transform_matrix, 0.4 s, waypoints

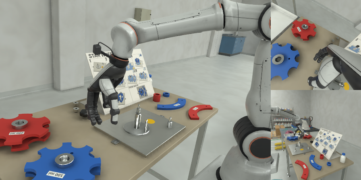R 447 314 108, -42 12 -90, 91 6 -41, 76, tips 22 18 177, 34 115 178, 9 115 178, -14 57 94, -30 55 85. Base. Camera -69 711 447, 66 -68 -33, -69 -72 10
matrix: -0.005 0.908 -0.418 0.447 0.991 0.061 0.120 0.314 0.135 -0.414 -0.900 0.108; gripper: 0.076; thumb: 0.022 0.018 0.177; index: 0.034 0.115 0.178; middle: 0.009 0.115 0.178; ring: -0.014 0.057 0.094; little: -0.030 0.055 0.085
base: 0.000 0.000 0.000

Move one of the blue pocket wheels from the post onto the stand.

matrix: -0.328 0.944 -0.044 0.408 0.945 0.328 -0.008 0.471 0.006 -0.044 -0.999 0.111; thumb: 0.022 0.017 0.177; middle: 0.009 0.115 0.177; little: -0.030 0.056 0.085
